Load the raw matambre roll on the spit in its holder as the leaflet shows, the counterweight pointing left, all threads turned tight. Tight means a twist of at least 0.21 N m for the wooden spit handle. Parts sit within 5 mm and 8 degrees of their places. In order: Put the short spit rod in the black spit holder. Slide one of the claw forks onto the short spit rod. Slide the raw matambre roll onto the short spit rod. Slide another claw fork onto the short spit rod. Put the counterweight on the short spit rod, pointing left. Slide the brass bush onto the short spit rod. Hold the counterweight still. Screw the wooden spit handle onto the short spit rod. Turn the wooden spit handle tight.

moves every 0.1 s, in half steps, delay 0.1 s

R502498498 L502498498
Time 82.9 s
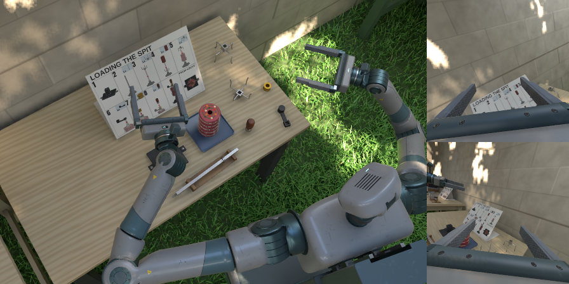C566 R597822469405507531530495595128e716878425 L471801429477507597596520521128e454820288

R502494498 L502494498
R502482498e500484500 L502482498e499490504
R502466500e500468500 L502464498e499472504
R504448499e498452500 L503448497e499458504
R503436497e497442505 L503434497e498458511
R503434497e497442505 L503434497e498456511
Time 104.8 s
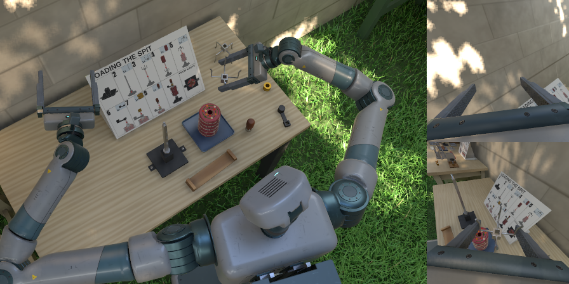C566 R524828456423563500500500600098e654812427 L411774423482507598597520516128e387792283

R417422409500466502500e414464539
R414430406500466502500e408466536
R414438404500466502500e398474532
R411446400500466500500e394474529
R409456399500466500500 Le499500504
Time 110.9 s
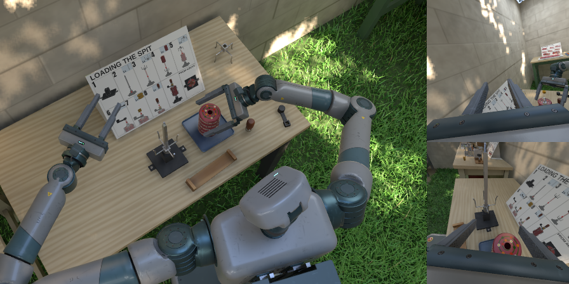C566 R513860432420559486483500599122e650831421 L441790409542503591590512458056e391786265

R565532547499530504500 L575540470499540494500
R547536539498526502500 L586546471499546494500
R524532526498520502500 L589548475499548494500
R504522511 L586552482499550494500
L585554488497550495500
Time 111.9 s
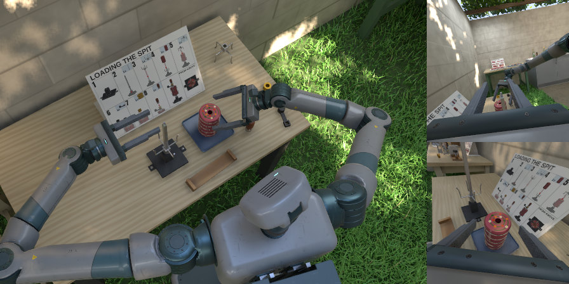C566 R522867440418557502503500600122e659835415 L475812404590499544544504411056e386795299

L566546523495544497474
L557536516496536499500
L545526509498528498500
L527514502
L514506499
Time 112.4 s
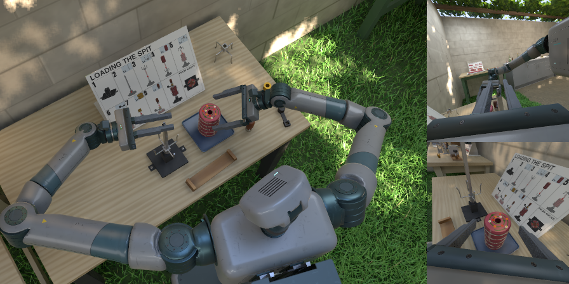C566 R522868440418557502503501600122e659835415 L486820408598498519519500402030e388800319

L503500497500502500500
R502498498
L502498500
hold
hold
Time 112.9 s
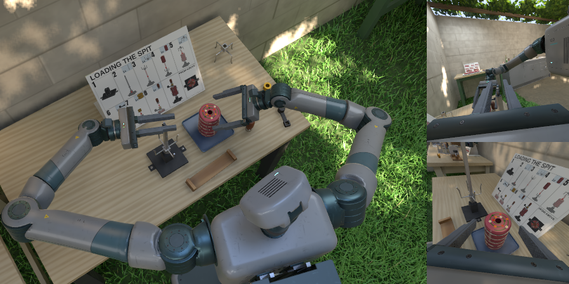C566 R522867440418557502503500600122e659835415 L488821408599498516516500401030e388801322

hold
hold
hold
hold
L503496495
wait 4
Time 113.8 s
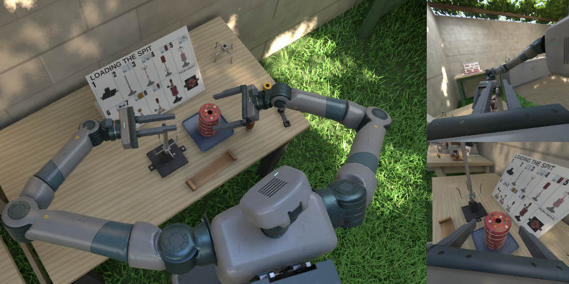C566 R522867440418557502503501600122e659835415 L488821408599498516516500401030e388801322

R491516498
R479536498
R465562497
R457574499502502500497
R459576499e456542497
R465566499502502500497e463534498
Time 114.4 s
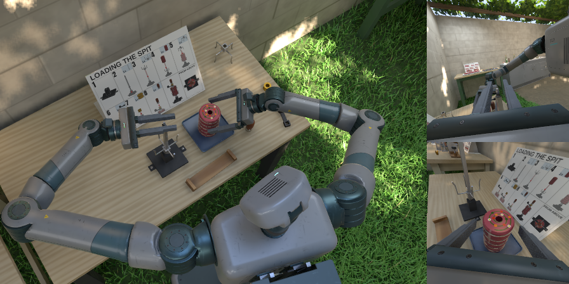C566 R517876440418557502503501600119e654840415 L488821408599498516516500401030e388801322

R475550499
R483534497500500500497
R492518500
R498506498500500500497
hold
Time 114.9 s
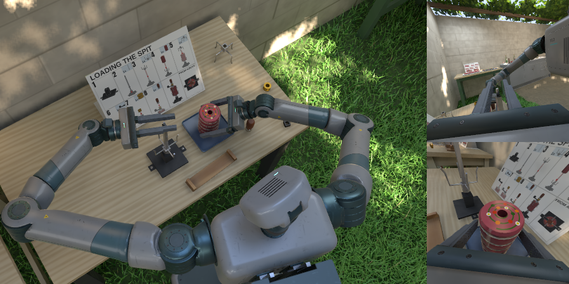C566 R511887440418557502503500600110e648846414 L488821408599498516516500401030e388801322

R502498498500500500497
hold
R502498500500500500497
hold
R502498500502500500497
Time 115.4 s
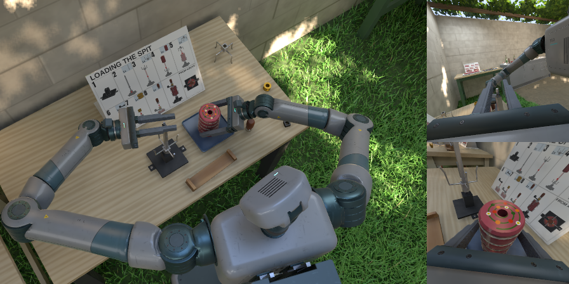C566 R511887440418557502503500600104e648846414 L488821408599498516516500401030e388801322

hold
R502498498500500500497
hold
R502498498500500500497
hold
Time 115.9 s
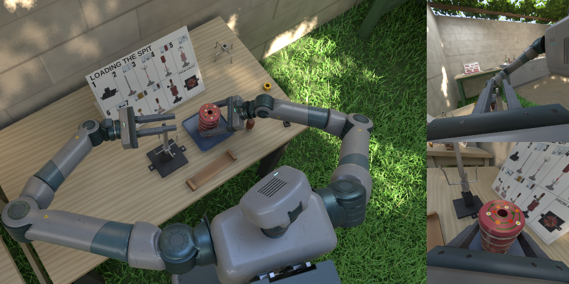C566 R511887440418558502503500600098e648846414 L488821408599498516516500401030e388801322

R500498498500500502497
hold
R502498500500500500497
R502498500
R502498500500500500497
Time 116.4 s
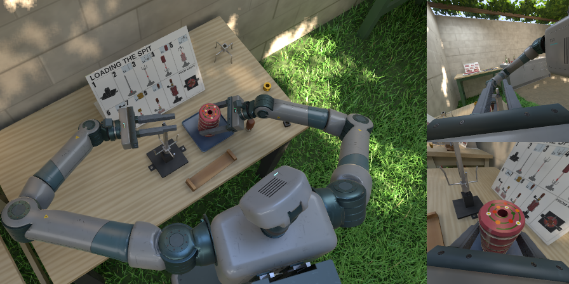C566 R511887440418557503503500600089e648846414 L488821408599498516516500401030e388801322

hold
R502498498500500500497
hold
R502498498500500500497
hold
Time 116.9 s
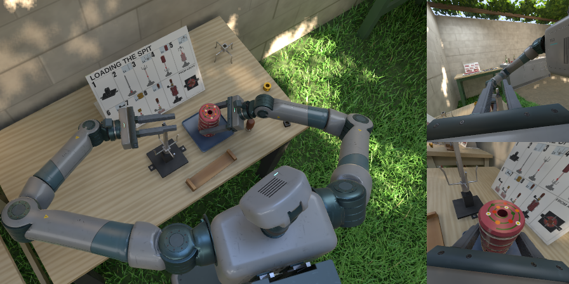C566 R511887440418557503503500600082e648846414 L488821408599498516516500401030e388801322

hold
R502498498500500500497
hold
hold
R502498498500500500497
hold
hold
R502498498500500500497
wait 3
R502498500500500500497
hold
hold
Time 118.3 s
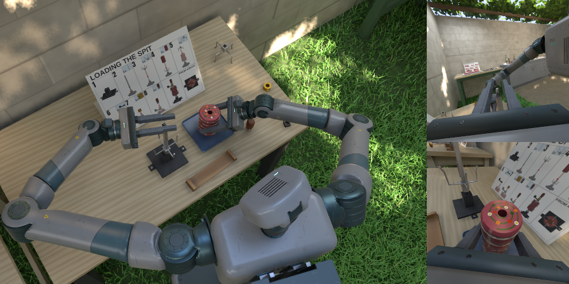C566 R511887440418558503503500600074e648846414 L488821408599498516516500401030e388801322

hold
R502498498500500502497
R502498500
R502498502494500501500 L502498500
R503496505486500501500
R503492512473500500497 L500498500
R502490518463500500508
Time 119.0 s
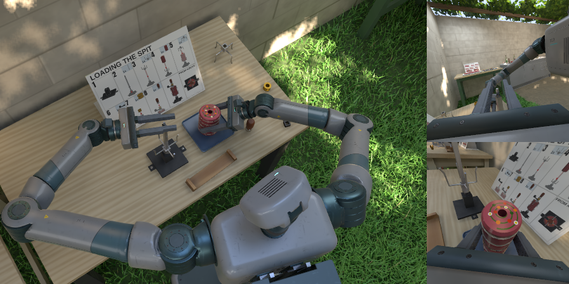C566 R511887441418557501503503600073e648846414 L488821408599498516516500401030e388801322

R503490522457502501508
R501490524455502501500
R502492526455502501500
R502492526455500501500
R500494527455500501500
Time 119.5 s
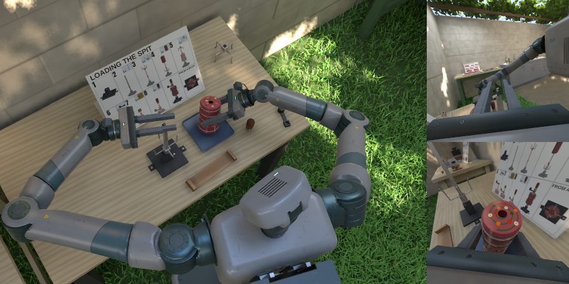C566 R512886445418554483503534594072e643845417 L488821408599498516516500401030e388801322

R500496527455502501500
R500498527455502501500
R500500527455502501500
R502502526457502501500
R502502526457502501500
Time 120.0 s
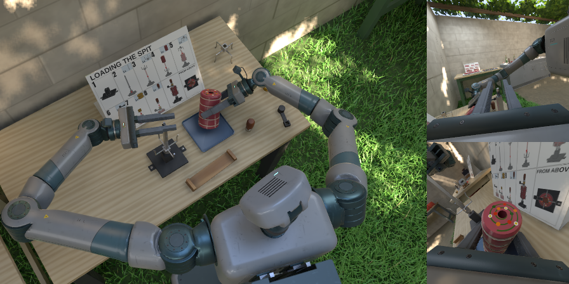C566 R512885451417543465502565576072e633847419 L488821408599498516516500401030e388801322

R501498524457500501500
R499488525457500501500
R500470518464500502500
R501448514472500502500
R501416504482494502500 L503498495
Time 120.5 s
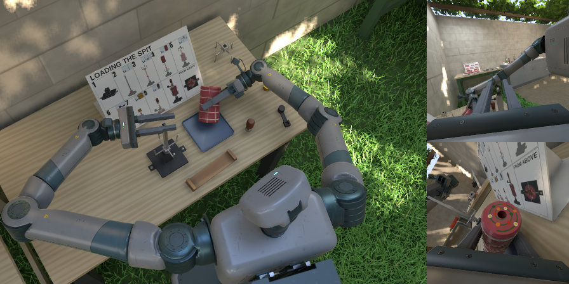C566 R512885456417529453502586551072e620847422 L488821409599498516516500401030e388801322

R502390498492488500500
R496370489498482500500
R493360485500480500500
R485360479500478500500
R480360476498478500500
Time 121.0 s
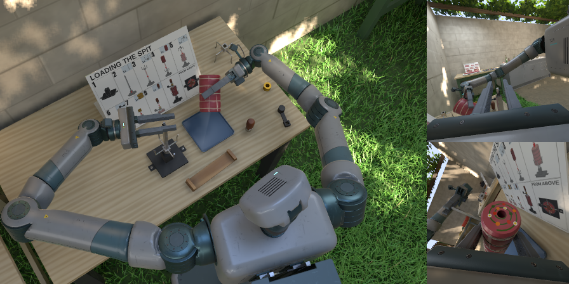C566 R511863456421526444498590544072e618838427 L488821408599498516516500401030e388801322

R473362471498478500500
R467366468500480500500
R459368464500480502500
R456372458500480502500
R449376454500478500500
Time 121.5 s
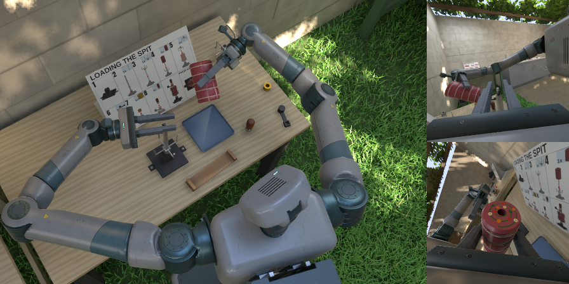C566 R505835450431526432491590543072e610824434 L488821408599498516516500401030e388801322

R442384449500478500508
R435388444500478500500
R430396439500480500500
R425404436500480500500
R420414431500480500500
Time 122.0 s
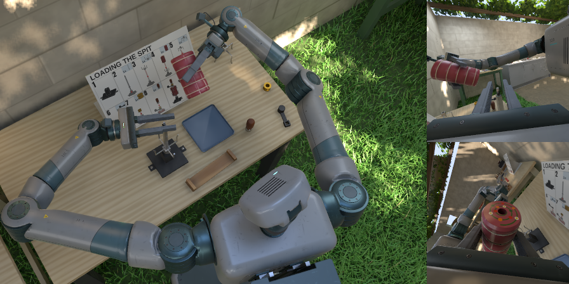C566 R491811440443525422484590541072e593810436 L488821408599498516516500401030e388801322

R413430427500480500500
R406446422500480500500
R410470423500482502500
R422490431500484502500
R444506447500488500500
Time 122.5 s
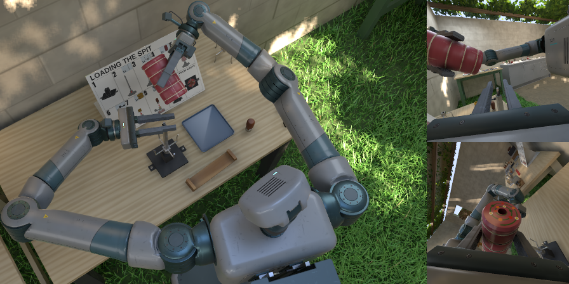C566 R472797424456525414478590538071e568798431 L488821408599498516516500401030e388801322

R465510462500492500500
R485508479
R497502488
hold
hold
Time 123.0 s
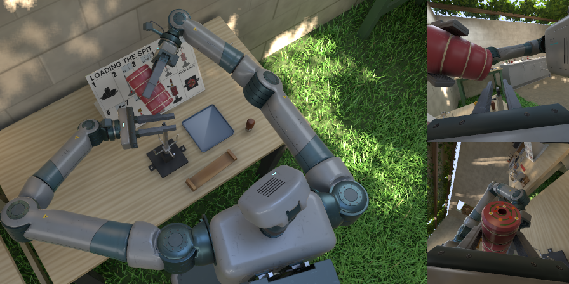C566 R463800417461525411475590536071e557797426 L488821408599498516516500401030e388801322

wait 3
R505494497
hold
hold
R503498495503506505500
R502504491507514513500
R505508487513518522500e576546531 L506496499
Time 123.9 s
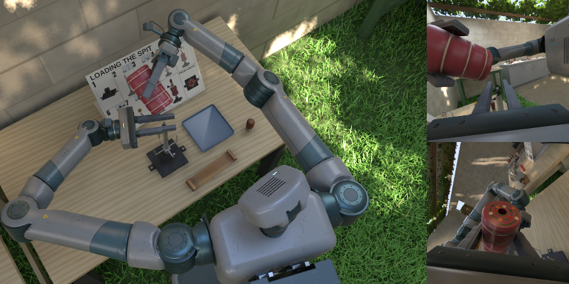C566 R463800417460525412475589537071e558797426 L488821408599498516516500401030e388801322

R511508483520516528500 L506496499
R514502481529510531500
R515496476535506529500
R517490474539502528508
R519490473541500528500
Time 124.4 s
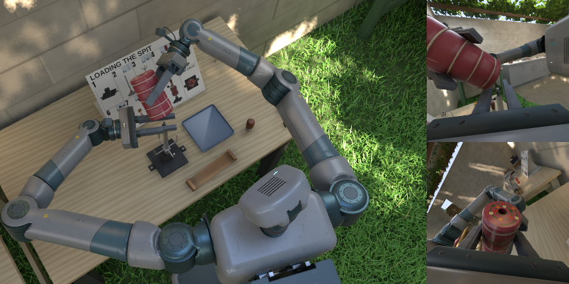C566 R464802414446530421464576554071e575805432 L488821408599498516516500401030e388801322

R521492475541498528500
R522492477541498528500
R522496477538498527500
R521496475538500527500
R521500475540500526500
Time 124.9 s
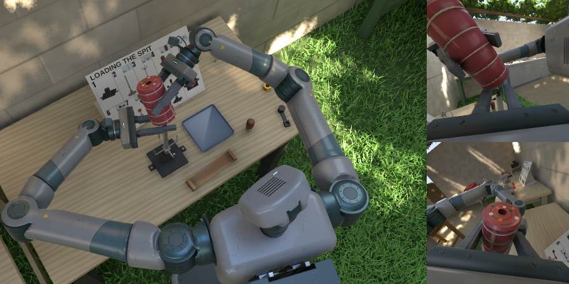C566 R468801408438541433450544574071e587806436 L488821408599497516516500401030e388801322

R521500475541498528500
R519504475538498527508
R518506478536498525510
R514506481531500520503
R513506485524500515503
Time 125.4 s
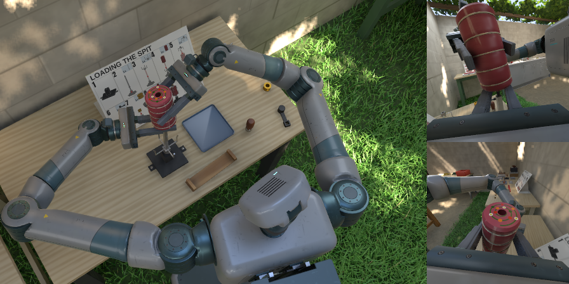C566 R471802404430546445444513582075e595808437 L488821408599498516516500401030e388801322

R509508492514500509500 L503498497
R507510492 L503502497500498502500
R505516495 L502510500
R503522495500498500504 L502516500
R503526497 L502520500
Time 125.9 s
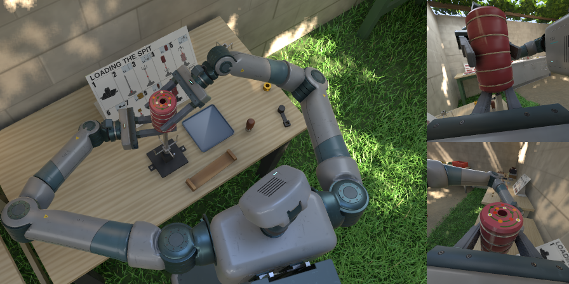C566 R472804402426546450444500583079e598809437 L488822408599498516516500401030e388801322

R503528497500500500500 L503524497
R503530497 L503526497
R503530497500500500503 L503528497
R503528497 L502524500
R504524499 L502524498
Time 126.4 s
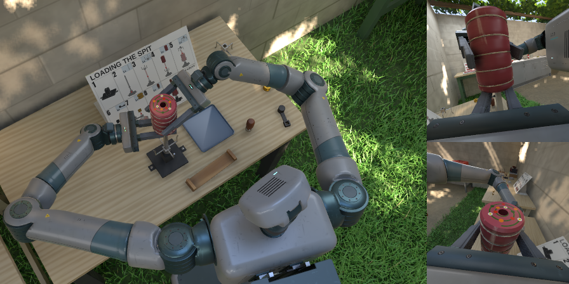C566 R472811402427546450443500582086e599815436 L488829408599498516516500401030e389805323

R504520499 L502516498
R504514499 L503512497
L504504499500500500500
hold
R502498498
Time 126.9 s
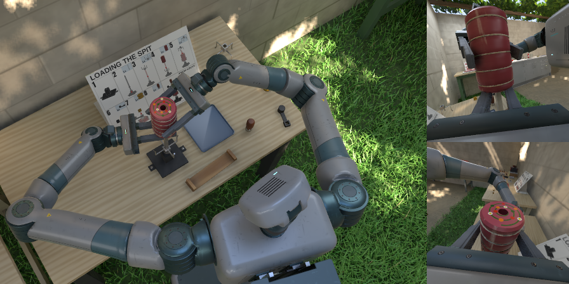C566 R472815402427546450443500582086e600817435 L488833408599498516516500401030e389806323

hold
hold
hold
R503498497500500500518 L502514498
L497534497500502500500
L478556492500506500500e508520517
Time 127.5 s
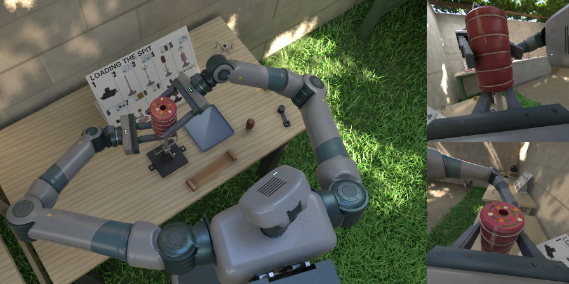C566 R472815402427546450443500582101e600817435 L488834408599498516516500401030e389807323

L455564489500510500500e508520517
L436564489500514500500e509518523
L428560489500516502500
L439552493500518502500
L454546498498518502477
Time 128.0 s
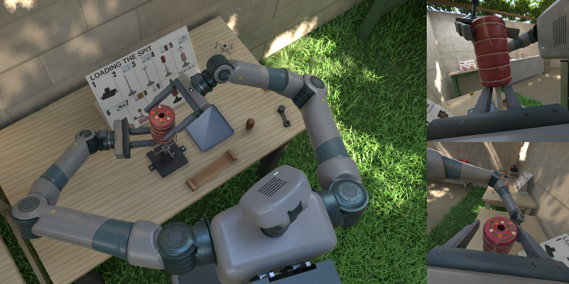C566 R472815402427546450443500582104e600817435 L479847407600498509509500400030e391811327

L477530499
L492512500500508500500
hold
L503498497
L504514499501506506500
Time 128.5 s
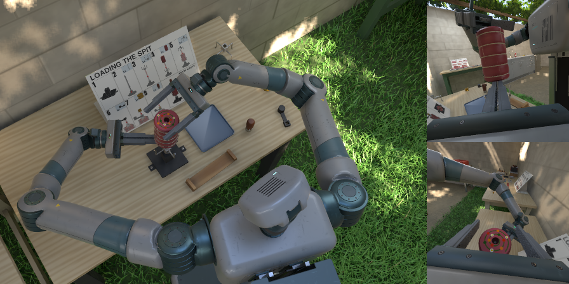C566 R472815402427546450443500582104e600817435 L472854406600499500500500400004e393814332

L502536502501512516500
L501554504502514528500
L498564502502512538500e508478537
L500566500501508543500
L500562498503502544500
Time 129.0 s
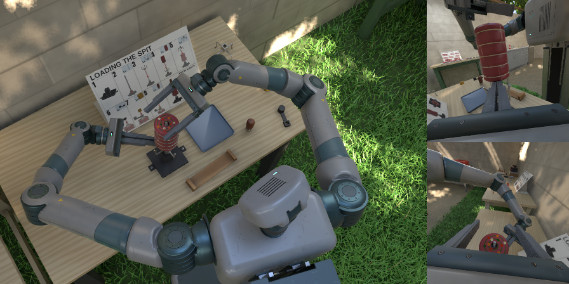C566 R472815402427546450443500582104e600817435 L472863407599514493493500400004e395813337

L500558498503500540500
L500552498504500536500
L500546498502500528500
L502536500502500518500
L502522498502500510500
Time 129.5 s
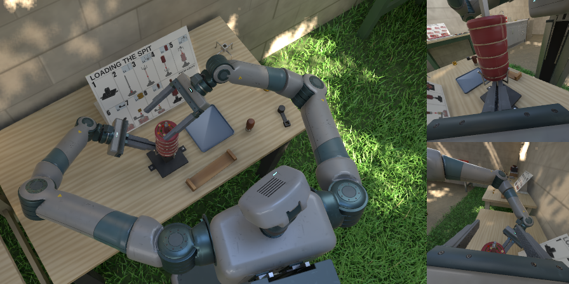C566 R472815402427546450443500582104e600817435 L471876407591542492492500400004e394807339

hold
L502504498
hold
hold
hold
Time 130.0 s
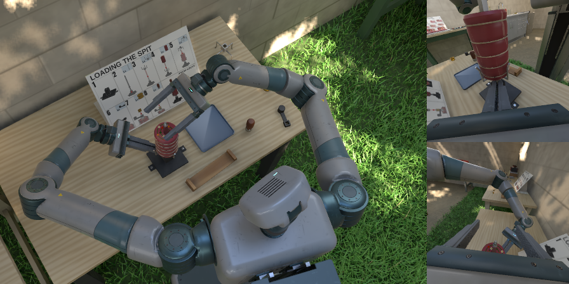C566 R472815402427546450443500582104e600817435 L471879407589546493492500400004e394807339

L502498498
hold
hold
hold
hold
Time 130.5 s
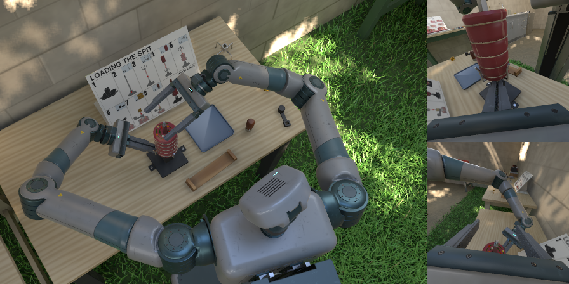C566 R472815402427546450443500582104e600817435 L471879407589546493492500400004e394808339

R523484513 L482486500
R547470529500502500500 L456474503
R572456550500508500500 L425460504e494480489
R588454565500516500500 L406454502e493474487
R593468582502524500500 L394456490e490476484
R594486596502532500524 L389466479
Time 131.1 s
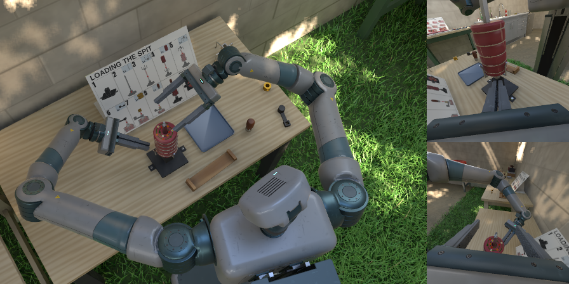C566 R482809409425546453447500585104e609814436 L460874408589546493492500400004e393804336

R588508604502536498500 L391474470
R583520609500538498500e604500482 L403480468
R577532610500538498500e597506477 L422488470
R575542613500538498500e589510475 L446492475
R573548613502538498500 L470496486
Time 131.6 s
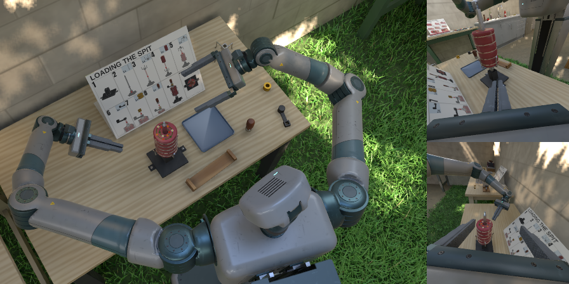C566 R500811432416547474471500596128e633813434 L438869402589546493492500400004e391802330

R569552614502538498500
R567558612502538498500
R565560611502538498500 L502498498
R562564609500538498500
R560566610500540498500
